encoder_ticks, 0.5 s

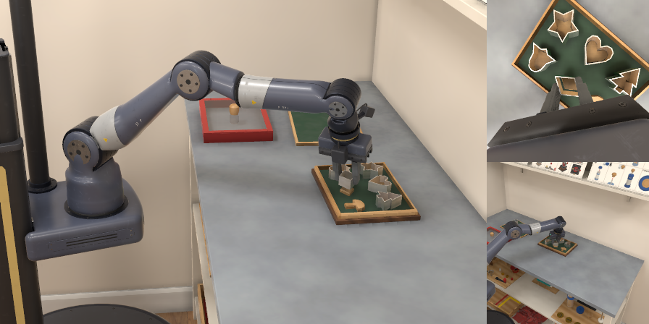R joints 43 58 28 18 92 -83, 574 -384 51, 23 20 -95, 66 -75 0, 32. Torso joints 360. Base. Camera -252 -1839 856, 33 84 -42, 93 -36 1
2536,2710,2366,2251,3094,1099,32,360,0,0,2048

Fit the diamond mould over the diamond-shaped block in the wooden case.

2538,2716,2390,2252,3066,1077,22,360,0,0,2048
